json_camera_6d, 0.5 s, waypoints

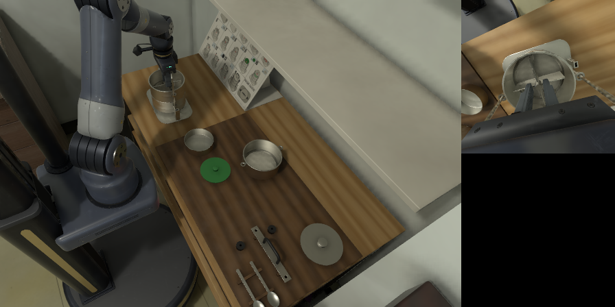R -239 -272 1166, -7 58 81, -43 -75 50, 23. Base. Camera 907, 7 -59 -80
{"arm": {"position": [-0.239, -0.272, 1.166], "rotation": [-0.898, 0.317, -0.304, -0.434, -0.749, 0.501], "gripper": 0.023}, "base": [0.000, 0.000, 0.000]}

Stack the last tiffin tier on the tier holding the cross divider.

{"arm": {"position": [-0.235, -0.282, 1.150], "rotation": [-0.895, 0.323, -0.308, -0.441, -0.741, 0.506], "gripper": 0.030}, "base": [0.000, 0.000, -0.001]}
